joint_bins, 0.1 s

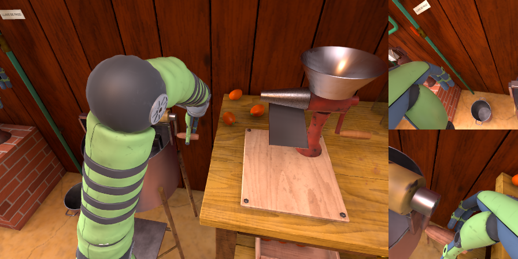R joints 28 -7 -21 120 2 28 -15, 368 -590 855, -3 24 -97, 79 -59 -17, 54, tips 15 6 146, 23 75 144, 6 75 143. L joints -46 26 0 77 -42 68 52, 569 -69 1112, 0 0 -100, -100 0 0, 118, tips 15 27 141, 23 -110 144, 6 -110 144. Torso joints 279. Camera -238 -352 1440, 70 -30 -65, -44 -89 -6

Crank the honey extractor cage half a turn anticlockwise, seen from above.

128 129 128 129 129 126 127 115 128 128 128 128 128 128 128 128 128 128 128 128 128 128 128 128 255 128 128 128 128 128 128 128 128 128 128
